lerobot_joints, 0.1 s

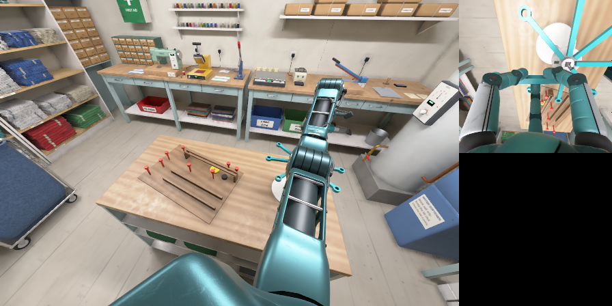R joints -28 80 41 -11 -79 -164, 675 302 1112, 5 5 -100, -98 -19 -6, 24, tips 0 -24 153, 21 12 153, -11 6 154. Torso joints 623. Base. Head 55 44. Camera 77 67 1522, 41 59 -69, 82 -57 0
{"j1.pos": -28.4, "j2.pos": 80.0, "j3.pos": 41.1, "j4.pos": -10.7, "j5.pos": -78.9, "j6.pos": -163.6, "grip.pos": 16, "thumb_x.pos": 0.0, "thumb_y.pos": -23.8, "thumb_z.pos": 152.6, "index_x.pos": 20.8, "index_y.pos": 12.0, "index_z.pos": 152.9, "middle_x.pos": -10.8, "middle_y.pos": 6.2, "middle_z.pos": 153.6, "t1.pos": 623.3, "forward.pos": 0.0, "left.pos": 0.0, "turn_left.pos": 0.0, "pan.pos": 54.9, "tilt.pos": 43.8}

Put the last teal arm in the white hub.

{"j1.pos": -28.7, "j2.pos": 76.2, "j3.pos": 43.3, "j4.pos": -11.0, "j5.pos": -77.3, "j6.pos": -163.0, "grip.pos": 6, "thumb_x.pos": 0.0, "thumb_y.pos": -22.8, "thumb_z.pos": 152.0, "index_x.pos": 19.5, "index_y.pos": 11.8, "index_z.pos": 152.6, "middle_x.pos": -0.5, "middle_y.pos": 0.6, "middle_z.pos": 148.4, "t1.pos": 623.2, "forward.pos": 0.2, "left.pos": 0.0, "turn_left.pos": 0.0, "pan.pos": 54.9, "tilt.pos": 43.8}
